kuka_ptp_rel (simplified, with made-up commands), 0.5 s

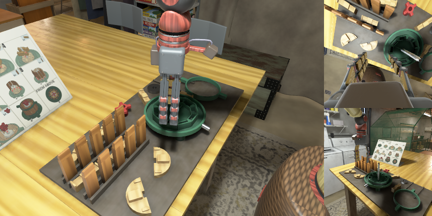R joints -21 -1 21 105 -1 56 -12, 473 172 183, 0 -1 -100, 55 -84 1, 72. Torso joints 272. Camera 195 548 558, 49 -60 -63, -76 -64 2

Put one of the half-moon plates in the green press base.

PTP_REL {A1 -5.01, A2 4.87, A3 5.72, A4 1.26, A5 -0.02, A6 -11.98, A7 -2.90}
GRIP(37.9)
